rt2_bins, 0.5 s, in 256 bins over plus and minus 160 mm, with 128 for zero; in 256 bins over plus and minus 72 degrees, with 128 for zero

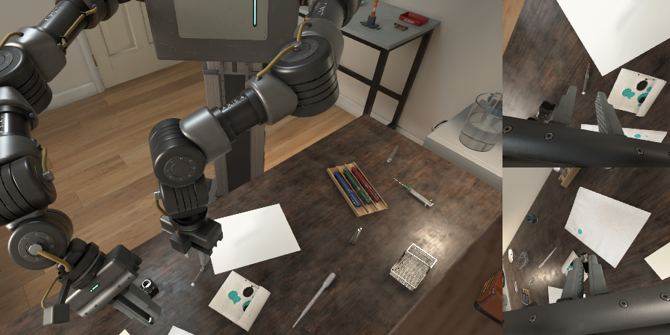R 713 -62 137, 19 65 -73, 41 -73 -54, 9. L 566 -17 79, 1 -1 -100, 41 91 -1, 30. Base. Camera 924 124 707, -70 -5 -71, -7 100 0

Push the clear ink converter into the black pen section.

0 128 128 128 128 128 128 255 128 128 114 128 128 130 186 128 128 128
